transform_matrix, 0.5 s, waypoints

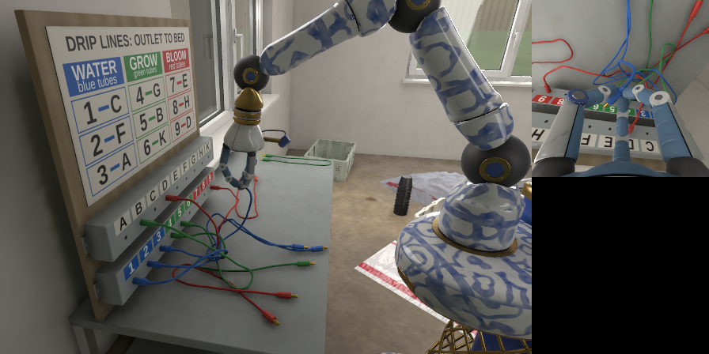R 538 -201 193, 12 -4 -99, 64 77 4, 7, tips 0 -15 147, 8 8 145, -5 7 143. Base. Camera 608 530 529, -16 -90 -40, -98 18 0
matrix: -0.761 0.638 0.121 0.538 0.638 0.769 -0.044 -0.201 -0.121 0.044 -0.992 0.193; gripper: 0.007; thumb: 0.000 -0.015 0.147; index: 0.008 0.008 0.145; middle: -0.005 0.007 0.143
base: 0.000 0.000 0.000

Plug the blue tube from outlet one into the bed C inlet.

matrix: -0.952 0.257 0.164 0.621 0.251 0.966 -0.056 -0.139 -0.173 -0.012 -0.985 0.211; thumb: 0.000 0.007 0.134; index: -0.013 -0.007 0.128; middle: 0.011 -0.007 0.130
